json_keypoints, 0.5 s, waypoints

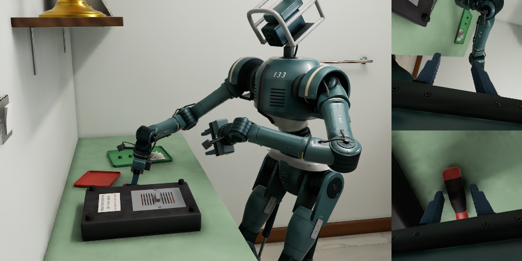R 568 -245 28, 23 -13 -97, -49 -87 0, 48. L 406 31 241, 0 -91 -42, -1 -42 91, 56. Base. Camera 1179 1267 659, -49 -83 -25, -86 51 -1
{"right": {"points": [541.3, -229.9, 143.9, 585.1, -215.5, 28.0, 551.9, -275.1, 28.1]}, "left": {"points": [406.2, 140.2, 291.1, 405.9, 15.3, 275.1, 406.8, 47.5, 206.0]}, "base": [0.0, 0.0, 0.000]}

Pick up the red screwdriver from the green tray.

{"right": {"points": [541.6, -230.0, 135.9, 575.9, -233.0, 20.0, 562.1, -257.7, 20.1]}, "left": {"points": [406.0, 140.3, 290.9, 405.8, 15.4, 275.0, 406.6, 47.5, 205.8]}}
